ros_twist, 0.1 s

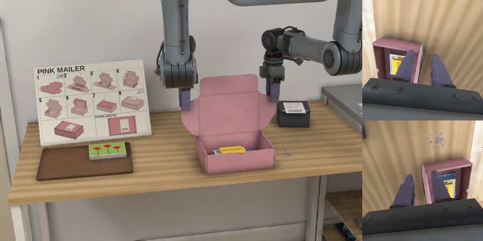R 398 -154 934, -2 0 -100, -100 0 2, 35. L 399 159 933, -2 0 -100, 100 0 -2, 35. Base. Camera -1344 467 1585, 92 -15 -37, -18 -98 -2

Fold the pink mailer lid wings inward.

right_twist: {linear: {x: 0.004, y: 0.001, z: -0.002}, angular: {x: 0.00, y: 0.00, z: 0.00}}
right_gripper: {position: 0.028}
left_twist: {linear: {x: 0.000, y: 0.000, z: 0.000}, angular: {x: 0.00, y: 0.00, z: 0.00}}
left_gripper: {position: 0.028}
cmd_vel: {linear: {x: 0.000, y: 0.000}, angular: {z: 0.00}}
